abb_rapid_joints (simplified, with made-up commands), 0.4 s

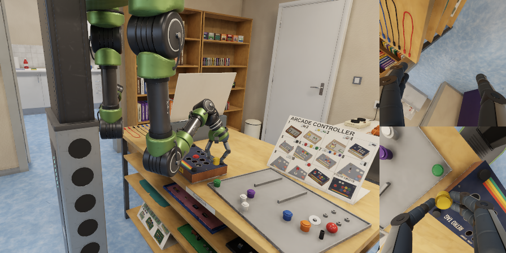R joints -29 0 114 -38 -97 -119, 450 -92 913, 0 -1 -100, -74 67 -1, 25, tips 0 -21 145, 12 21 146, -12 21 146. L joints 69 -9 126 -30 -114 -46, 166 595 941, 16 53 -83, -85 -36 -39, 126, tips 0 75 145, 12 -74 147, -12 -74 147. Torso joints 665. Base. Camera -236 -837 1366, 55 78 -29, 82 -57 4
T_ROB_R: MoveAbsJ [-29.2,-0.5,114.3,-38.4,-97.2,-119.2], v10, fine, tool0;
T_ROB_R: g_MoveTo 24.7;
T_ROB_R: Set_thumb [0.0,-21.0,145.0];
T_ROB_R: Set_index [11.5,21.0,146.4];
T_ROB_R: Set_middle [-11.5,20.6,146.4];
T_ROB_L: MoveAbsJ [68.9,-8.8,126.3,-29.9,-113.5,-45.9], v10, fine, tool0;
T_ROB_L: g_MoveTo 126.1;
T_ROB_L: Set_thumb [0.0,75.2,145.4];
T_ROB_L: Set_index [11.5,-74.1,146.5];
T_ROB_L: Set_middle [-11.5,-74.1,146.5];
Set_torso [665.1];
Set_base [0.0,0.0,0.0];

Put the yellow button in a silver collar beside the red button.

T_ROB_R: MoveAbsJ [-40.1,5.9,106.4,-35.9,-92.3,-122.9], v300, fine, tool0;
T_ROB_R: g_MoveTo 9.9;
T_ROB_R: Set_thumb [0.0,-10.5,141.6];
T_ROB_R: Set_index [11.5,12.4,143.7];
T_ROB_R: Set_middle [-11.5,10.9,143.0];
Set_base [0.1,0.0,0.0];
